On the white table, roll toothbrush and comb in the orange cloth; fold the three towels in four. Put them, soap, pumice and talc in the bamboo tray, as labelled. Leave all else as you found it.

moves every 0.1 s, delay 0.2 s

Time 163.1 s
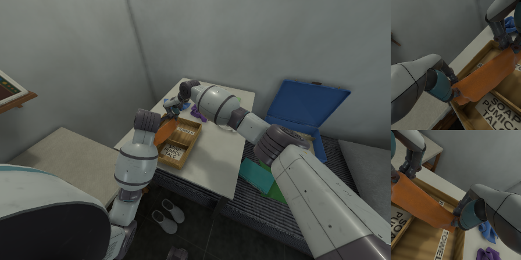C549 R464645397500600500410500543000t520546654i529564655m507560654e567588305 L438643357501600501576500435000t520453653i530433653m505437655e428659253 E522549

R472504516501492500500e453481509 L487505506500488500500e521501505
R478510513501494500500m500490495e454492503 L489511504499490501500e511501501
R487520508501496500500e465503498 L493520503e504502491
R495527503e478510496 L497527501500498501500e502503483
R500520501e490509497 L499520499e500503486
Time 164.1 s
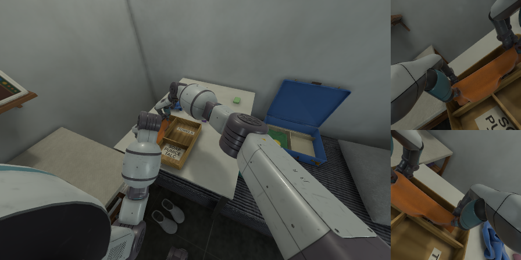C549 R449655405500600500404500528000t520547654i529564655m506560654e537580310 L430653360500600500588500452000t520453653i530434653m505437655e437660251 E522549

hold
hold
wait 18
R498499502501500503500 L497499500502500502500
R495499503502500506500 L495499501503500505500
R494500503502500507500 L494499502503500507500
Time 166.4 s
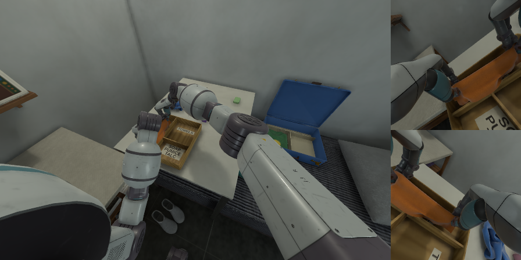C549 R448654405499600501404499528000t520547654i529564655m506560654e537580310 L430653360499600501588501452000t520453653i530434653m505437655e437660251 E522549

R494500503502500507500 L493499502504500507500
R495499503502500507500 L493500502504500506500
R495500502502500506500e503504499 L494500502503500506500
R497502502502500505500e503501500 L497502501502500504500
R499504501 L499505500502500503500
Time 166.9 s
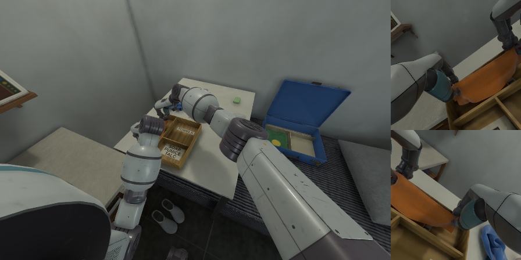C549 R445654407487599504405486528000t520547654i529564655m506560654e538584308 L426653362488599507587514453000t520453653i530434653m505437655e432660248 E522549

R501507500501500502500 L500507499
R501507499 L501507498
R502505499 L501505498
hold
L500500500
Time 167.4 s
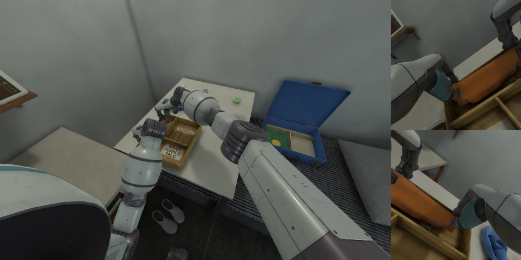C549 R444657407483598506405482528000t520547654i529564655m506560654e539586308 L426656362485598508587517453000t520453653i530434653m505437655e432660245 E522549

hold
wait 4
R501502500499501499500 L501502499500500499500
R502505500 L502504499499500499500
R503506499 L503506498499499499500
R503506499500500498500 L503506498
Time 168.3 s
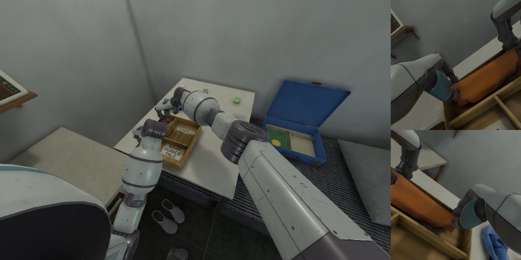C549 R445658407484599505406483529000t520547654i529564655m506560654e538586308 L426657362486599508587516453000t520453653i530434653m505437655e432661245 E522549

R504505499500501498500 L503506498499499498500
R503505499500501498500 L502505499
R503506499499501498500 L502505499499499498500
R503506499499501498500 L503506498499499498500
R503506499499500497500 L503506498499500498500e501501499
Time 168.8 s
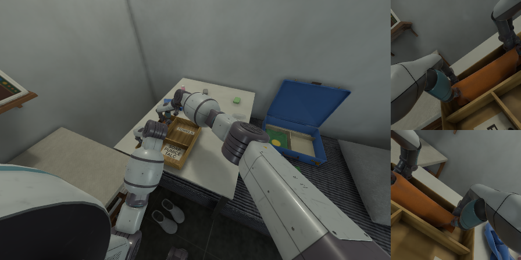C549 R446661406487599504406486530000t520547654i529564655m506560654e539587307 L428660361488599506588513455000t520453653i530434653m505437655e434661245 E522549

R503506499499500497500 L503505499499500497500
R503505499499501497500 L502505499499499497500
R503504500499501497500 L503505499498499497500
R503505499499500496500 L503505498498499497500t504475490i499513494m501511494
R503505499e495494502 L503504498499499497500t504473489i499514494m501512494
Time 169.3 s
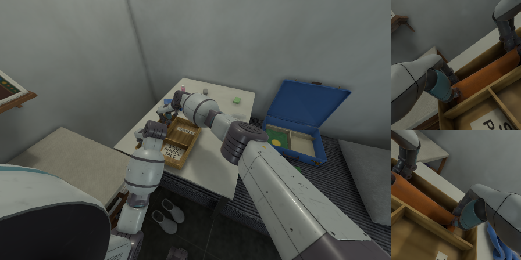C549 R448664405492600503405491531000t520547654i529564655m506560654e539587307 L429662360492600504589509455000t520453653i530434653m505437655e436661244 E522549

R501503500500501498500e498495501 Lt504472488i499515493
Re499498501
hold
R501500500
Lt505472489
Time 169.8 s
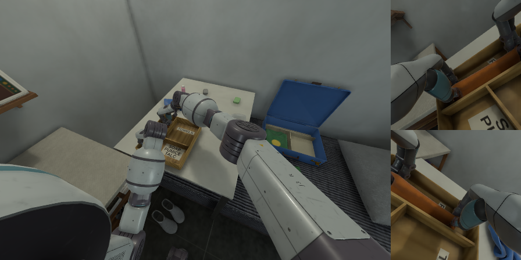C549 R449666405495600502405495532000t520547654i529564655m506560654e537585308 L431664360496600503590505456000t520452652i529434653m504437655e438661244 E522549

hold
hold
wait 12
Rt505533486i499478490m501492495 Lt505473489i500515494
Rt503522491i500489495m501499497 Lt504483494i500508497m502505497
Rt502505497i500504500m500509500 Lt502498499i501498500m501494499
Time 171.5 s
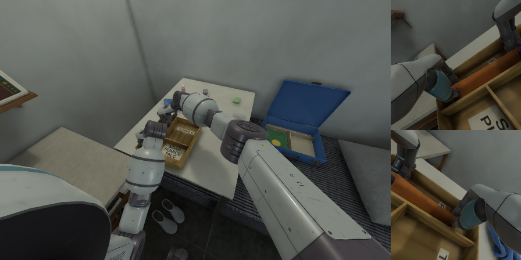C549 R449665405495600502405495532000t520547654i529564655m506560654e538585308 L431664360496600503590505456000t520452653i529433653m504437655e438661244 E522549

Rt500494499i499513500m500514500 Lt501506500i500492501m501489499
Rt500492500i499512500m500513501 L500500500t501508501i500492501m501489500
Rt500490501i499508498m500510501 Lt500508501i500493501m501490500
R499501500499499500500t500494501i500501499m500508502 Lt500504501i500498500m501492501
R499501500t500493501m500509502 Lt500505501
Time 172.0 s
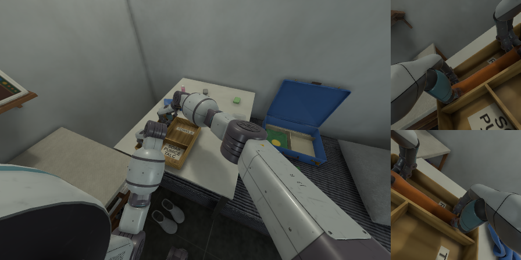C549 R449665405495600502405495532008t521546652i530576655m506571653e538585308 L431664360495600503590505456008t521456653i530426655m506429653e438661244 E522549

Ri500498501 Lt500506501i500501500m500491502
Rt500491502m500510503 Lt500507501m500491503
Rt500490502i500499500m500511503 Lm499490503
Rt500489503m500512504 Lt500509502m499490504
Rt500488503 Lt500510502
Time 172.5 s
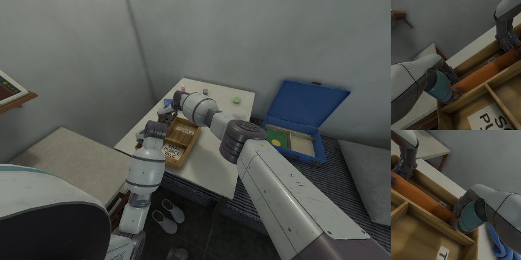C549 R449665405495600502405494532007t522546652i530575655m506571653e537585308 L431664360495600503590506456008t521454652i530425655m506427653e438661244 E522549

R499500499t500487503m499513504 L499500501t500511503m499490504
R499496499t500487502m499513504 L499496501t500512502m499489503
R499492500t500486502m499514504 L499492501t500512502
R499489500 L499490500
R499488500 L499489500t501506501
R500485500t500495501m500506501 L500486500499501500500t501498500i500501500m500500499
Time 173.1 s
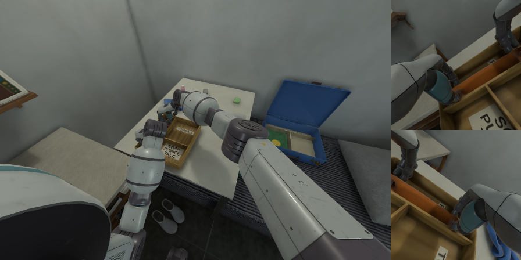C549 R449663405495600502405495532018t522538654i530575655m506578656e538584309 L431661360495600503590506456019t521463654i530425655m505421656e438661245 E522549

R502482500500499500500t500504499i500499500m500499499 L501482500t501489498i500504499m501506498e496499511
R503478499t501513497i500496499m501492497 L503478499500502500500t501482496i500507498m501509497e496498513
R504475498500498500500t501519495i500492497m501489496 L504475498t499498499i500499500m500501499e498498514
R505472497500498500500t500503500i500501500m500496499 L505473498500502500500t499503501m500502500e499498516
R505475498500498500500t499497501i500503501 L504476499e499497516
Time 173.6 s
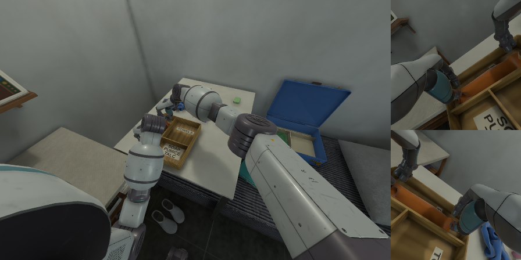C549 R450653405495600502405495531015t522540653i530572654m506579655e543581310 L431652359495600503589505454006t522453652i530430653m506425654e437661250 E522549

R502487499t500501500i500500501m500499500 L503486499499501500500t500502501
R500496500t500498501i500502501m500499501
Rm500499500
hold
R506499499500502500500t500497500i500503500m500502500 L501499501500502500500t500502500i500497500m500498500
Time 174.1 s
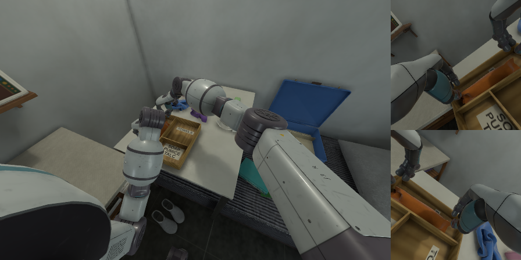C549 R451645404495600502404495528010t522543653i530572654m506575655e548576311 L433644359495600502588505453013t521459653i530425654m506425654e436660255 E522549

R524497495500507500500t500494500i500506500m500505500e536496499 L504498504500507500500t500506500i500494500m500494500
R541495490500511500500t500491500i500509500m500508500e559493496 L507497507500511500500t500509500i500491500m500491500
R549494488500513501500t500489500i500511500m500510500e566491493 L508495507500512500500t500511499i500490500m500489500
R548494488499513501500t500489500i500511500m500511500e561491490 L508495507500513500500t500511499i500489500m500489500
R547494488499513501500e556489488 L507496507501513499500t500507500i500493500
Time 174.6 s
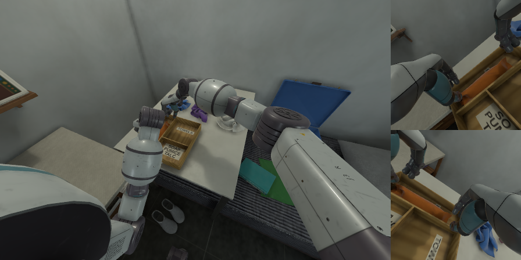C549 R465644401496600503409495541030t521533653i530583655m506583654e569574310 L435643361496600503581505441030t521467653i530417654m506416654e434659256 E522549

R545493489500513500500 L507496508501513499500
R546494488500514500500 L507496507500513499500
R547495488499514500500 L508497507500513500500
R547495489499513500500e543489482 L508496508501513500500
R546494489500512500500e540488481 L509496508501513499500
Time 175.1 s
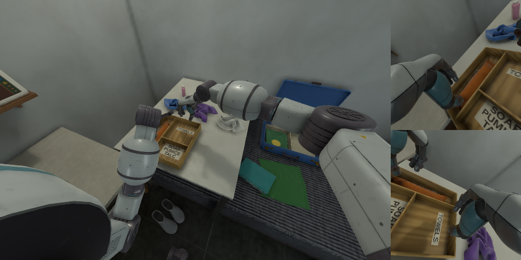C549 R490640395496600504423495563044t521526653i530590655m506591654e597568302 L439641365497600504564505424045t521475653i530410654m506409654e429658258 E522549

R544495489500512500500e537491480 L510496509500513499500
R542496490499512500500e533494480 L512497509500513500500
R541498490499512500500e530497480 L515498510500514500500
R540497492500511500500e528497480 L517498511501515499500
R538497492500510500500e525497480 L519497512501515499500
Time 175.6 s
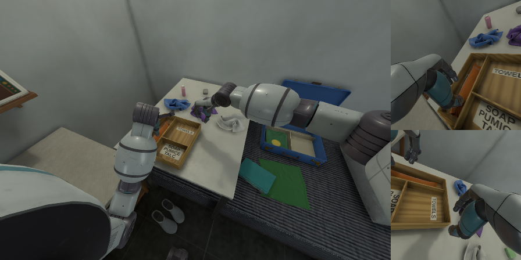C549 R514638389497600504439495579045t521526653i530590655m506591654e616564292 L445639370497600504544505410045t521475653i530410654m506409654e425657260 E522549

R536499492500509500500e523499481 L522499512501516499500
R534499493500509500500e521499482 L524499513501516499500
R533501494500509500500e519501483 L526501514500516499500
R531500495500508500500e517501483 L528500515500517499500
R530501495500508500500e515501484 L531500516501518499500
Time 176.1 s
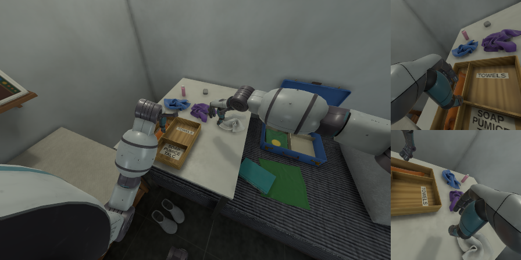C549 R533637386497600506454494588045t521526653i530590655m506591654e628563281 L457638377499600506516506401045t521475653i530410654m506409654e423655266 E522549

R528502495500508500500e514501484 L532501516501518499500
R528502496500507500500e513501485 L533501516501518499500
R529502496500507500500e513501485 L533501516501518499500
R528502496500507500500e512502485 L533502516501518499500
R528502496501507500500e512502484 L533502516501518499500
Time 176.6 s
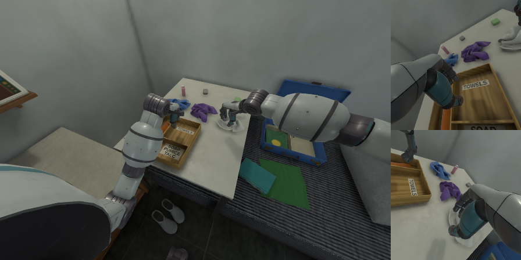C549 R547638384498600506465493593045t521526653i530590655m506591654e635564274 L473638385501600506486506401045t521475653i530410654m506409654e423653274 E522549

R527501496501507500500e511501485 L534501517501518499500
R528502495500507500500e511501485 L533501517501518498500
R528502496500507500500e511501485 L533501516500518498500
R529502496501507500500e510501485 L533501517501518499500
R528503495501507500500 L534501517501518499500
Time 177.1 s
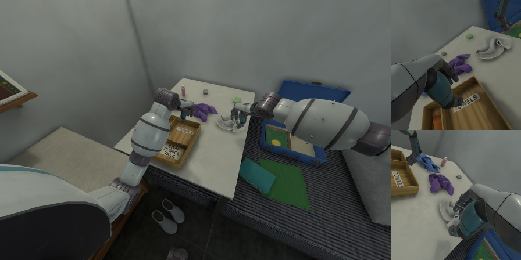C549 R563638382498600507479492597045t521526653i530590655m506591654e642564264 L492639394504600506452507413045t521475653i530410654m506409654e426648288 E522549

R528502495500507500500 L534501517501518499500
R528502496500507500500 L533501516501518499500
R528501497501508500500 L533501516500518499500
R524501496501507499500 L529501515500515499500
R514501497 L518501509500509499500
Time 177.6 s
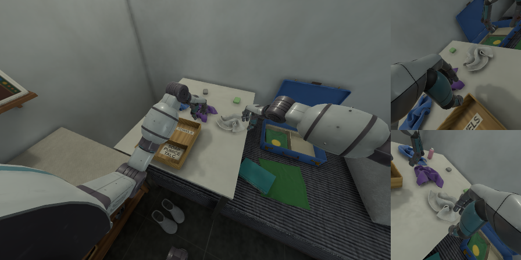C549 R578640380499600509492491599045t521526653i530590655m506591654e647566256 L510640403506600506426508433045t521475653i530410654m506409654e431641302 E522549

R504500499500501500500
R500500500
Re500496502
hold
hold
